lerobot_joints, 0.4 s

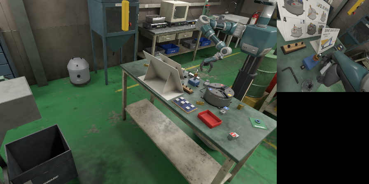R joints 100 28 -123 129 -113 97 -19, 401 -107 974, -1 1 -100, 54 -84 -2, 39, tips 15 20 124, 24 74 126, 6 74 125, -10 41 61, -22 40 54. Torso joints 778. Base. Camera 1560 752 1618, -41 -71 -58, -89 46 6
{"j1.pos": 100.3, "j2.pos": 27.5, "j3.pos": -122.9, "j4.pos": 128.6, "j5.pos": -113.2, "j6.pos": 96.7, "j7.pos": -19.2, "grip.pos": 40, "thumb_x.pos": 15.0, "thumb_y.pos": 19.8, "thumb_z.pos": 124.5, "index_x.pos": 23.5, "index_y.pos": 73.7, "index_z.pos": 125.8, "middle_x.pos": 6.2, "middle_y.pos": 73.7, "middle_z.pos": 125.1, "ring_x.pos": -10.1, "ring_y.pos": 41.3, "ring_z.pos": 60.8, "little_x.pos": -22.1, "little_y.pos": 39.6, "little_z.pos": 54.5, "t1.pos": 778.0, "forward.pos": 0.0, "left.pos": 0.0, "turn_left.pos": 0.0}

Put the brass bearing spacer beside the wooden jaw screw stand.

{"j1.pos": 103.4, "j2.pos": 33.4, "j3.pos": -122.9, "j4.pos": 120.3, "j5.pos": -111.5, "j6.pos": 94.3, "j7.pos": -29.5, "grip.pos": 41, "thumb_x.pos": 15.3, "thumb_y.pos": 19.9, "thumb_z.pos": 124.5, "index_x.pos": 23.5, "index_y.pos": 73.8, "index_z.pos": 125.8, "middle_x.pos": 6.2, "middle_y.pos": 73.9, "middle_z.pos": 125.1, "ring_x.pos": -10.1, "ring_y.pos": 39.3, "ring_z.pos": 64.8, "little_x.pos": -21.4, "little_y.pos": 38.5, "little_z.pos": 59.5, "t1.pos": 777.9, "forward.pos": -0.1, "left.pos": 0.0, "turn_left.pos": 0.0}
